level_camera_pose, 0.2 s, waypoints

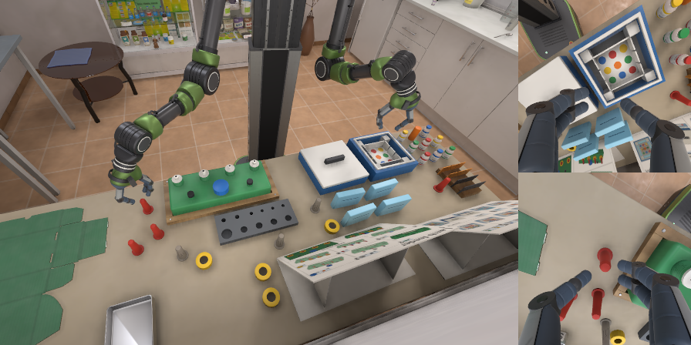R -387 715 461, 0 100 0, 67 0 75, 37, tips 0 -27 145, 12 26 147, -12 26 147. L 531 596 734, 0 100 0, 96 0 -28, 44, tips 0 31 145, 12 -30 147, -12 -30 147. Base. Camera 814, 3 78 63, 100 -4 0
R403679365500600500567500575037t500500500i500500500m500500500 L633649433500600500596500472044t500500500i500500500m500500500 B500500500

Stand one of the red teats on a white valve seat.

R403680365500600500566499575036 Li500499499m500499499
